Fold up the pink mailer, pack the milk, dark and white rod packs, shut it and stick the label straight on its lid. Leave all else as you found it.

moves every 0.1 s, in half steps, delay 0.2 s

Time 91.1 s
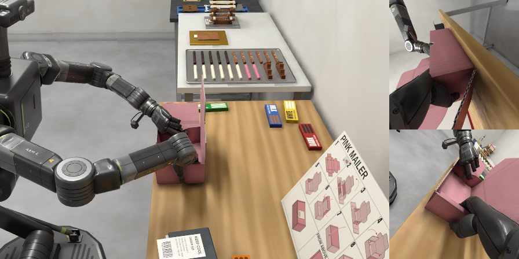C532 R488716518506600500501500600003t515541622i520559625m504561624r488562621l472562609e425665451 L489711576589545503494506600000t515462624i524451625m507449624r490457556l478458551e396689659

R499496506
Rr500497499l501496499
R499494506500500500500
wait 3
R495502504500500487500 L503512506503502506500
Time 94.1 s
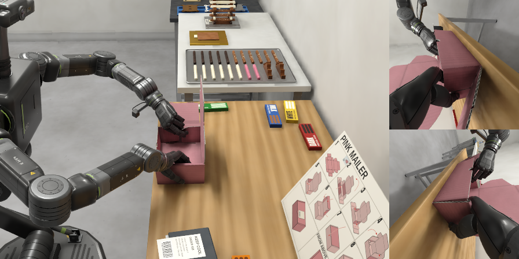C532 R488718519557582502500497600005t514538623i520557625m504559624r487560621l472560609e414666435 L489711578577563502495502600000t514462624i524451625m507450624r490457556l478458551e402676659

hold
R499526493t501505499i500497500m500500499
R498520495t499500500i499500500m500501500l500501500 Lt507464480
R499516497t500499500i500501500r500501500
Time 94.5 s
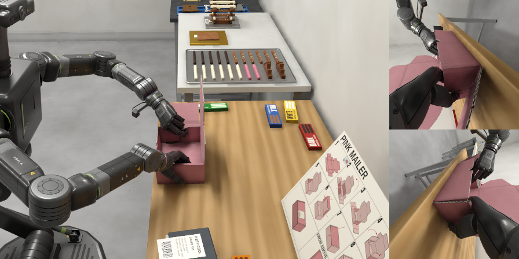C532 R488718519557582502500497600006t514537623i521557625m504559624r487560621l472560609e414666435 L489711578577563502495502600000t514462624i524451625m507450624r490457556l478458551e402676659

R501516498501500494500t500499500i500502500m500502501r500502500l500502500
R500514500506500494500t500498500i500503500m500503501r500503500l500503500
R500514500509500491500t500498499i500503500m500503500r500504500l500503500
R502514501511500492500t500491500i500510500m500509500r500509500l500509500
R501514503512500490500t501483500i500515500m500514500r500514501l500511500
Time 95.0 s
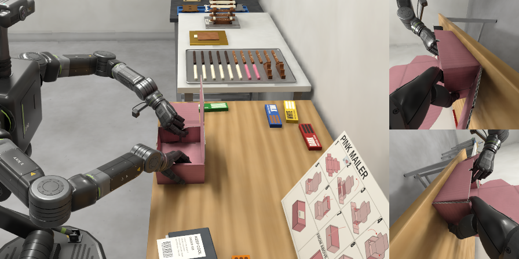C532 R488717520558581505500494600013t514533624i520560625m504562625r487563621l473563609e414667434 L489711578577563502495502600000t514462624i524451625m507450624r490457556l478458551e402676660

R500516504514500491500t501476500i500519501m500518501r500515501l499516501
R500516504516500491500t501484500i500514500r500513500l500513500
R500516504516500491500t500493500i501508500l500509499
R501516503516502491500l500506499
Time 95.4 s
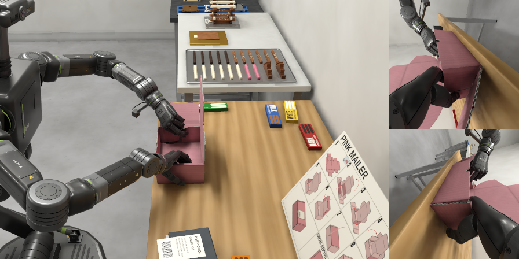C532 R489717521561579512500485599048t515514624i520577626m504578625r487578622l472577610e412670433 L489711578577563502495502600000t514462624i524451625m507450624r490457556l478458551e402676660

R503514504515502492500
R503514504515502492500i500501500l500502500
R503512504514502491500
R503512504514502491500
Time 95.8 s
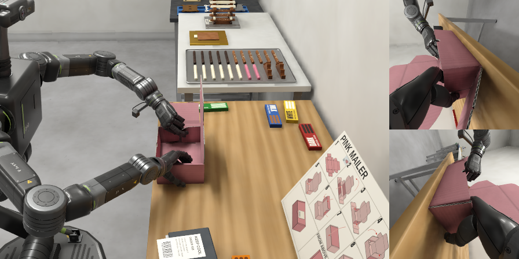C532 R489716523563575520500474597055t515511624i521582625m504582625r487583621l472585609e410673432 L489711578577563502495502600000t514462624i524451625m507450624r490457556l478458551e402676660

R503516504511502492500
R501522503
R500528500
R500536500
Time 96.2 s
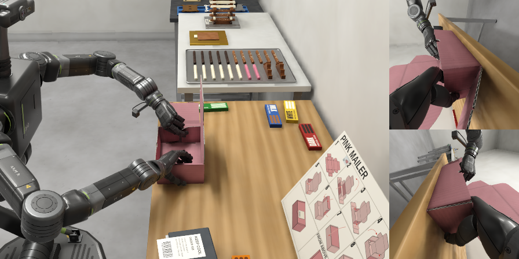C532 R489716524565571526501465594056t515511624i521582625m504582625r487583621l472585609e409676432 L489711578577563502495502600000t514462624i524451625m507450624r490457556l478458551e402676660

R500536500
hold
hold
hold
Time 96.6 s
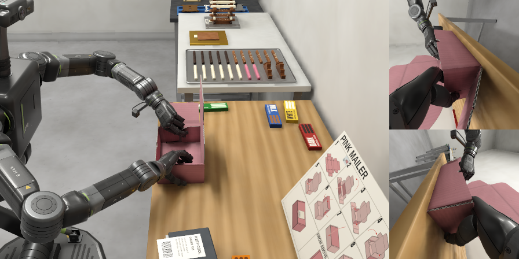C532 R490716524565572526501465594055t515511624i521582625m504582625r487583621l472585609e409676432 L489711578577563502495502600000t514462624i524451625m507450624r490457556l478458551e402676659

R501518498498498495500t501494501i500505500m500505500r500505500l500505500
R501500498496498498500t501493501e501490498
R502492496492498502500t501493501
R500486496487496511500t501494500m500502500
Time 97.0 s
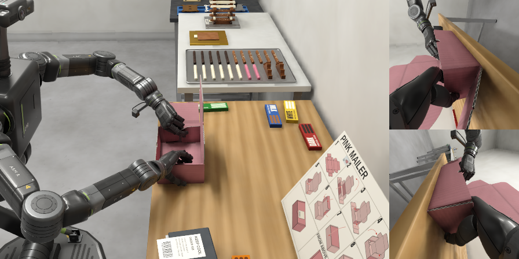C532 R489716524564573525501467594061t514509625i521586625m504586625r487587621l472590609e409675432 L489711578577563502495502600000t514462624i524451625m507450623r490457556l478458551e402676660

R500488496481496519500t500499500
R498492495478494525500t500501499
R498498495476494528500t500502500
R497500494475494530500
